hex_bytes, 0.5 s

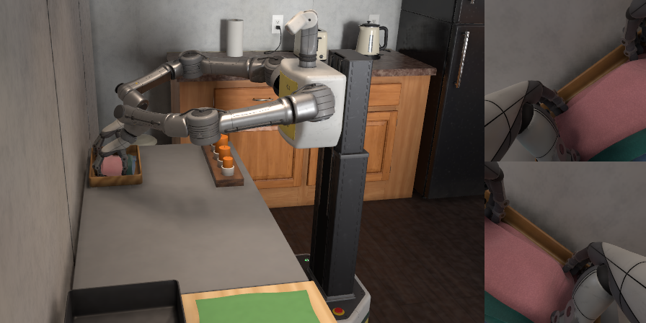R -498 824 2067, 2 100 1, -98 2 -22, 72, tips 13 15 134, 25 99 135, 7 106 134, -11 98 131. L -457 824 1885, 2 100 1, 98 -2 22, 68, tips 13 -14 134, 25 -99 135, 7 -98 136, -11 -87 131. Base. Camera 853, 1 38 93, 100 -3 0

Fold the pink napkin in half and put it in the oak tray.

7F97F77A38008008004F98008008008008008008008008008008008007FD80979F800800800583800800800800800800800800800800800800800800800
